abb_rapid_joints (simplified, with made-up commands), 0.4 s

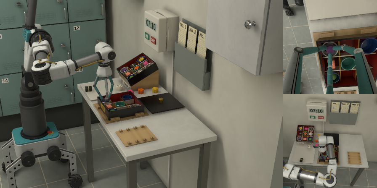R joints 114 107 -94 114 -90 98 -136, 352 -508 49, 0 0 -100, 80 -60 0, 21, tips 0 -18 199, 14 9 199, -13 8 199. Torso joints 189. Base. Camera -275 -2468 1047, 36 83 -43, 92 -40 0
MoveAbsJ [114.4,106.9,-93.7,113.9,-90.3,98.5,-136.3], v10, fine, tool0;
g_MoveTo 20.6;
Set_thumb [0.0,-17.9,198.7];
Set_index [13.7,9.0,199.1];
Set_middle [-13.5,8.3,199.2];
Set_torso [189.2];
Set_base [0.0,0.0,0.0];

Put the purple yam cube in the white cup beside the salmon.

MoveAbsJ [113.7,107.0,-93.1,113.8,-90.1,98.4,-128.5], v10, fine, tool0;
g_MoveTo 5.9;
Set_thumb [0.0,-8.8,196.6];
Set_index [2.8,2.1,195.0];
Set_middle [-2.4,1.4,195.1];
Set_base [0.1,0.1,0.0];
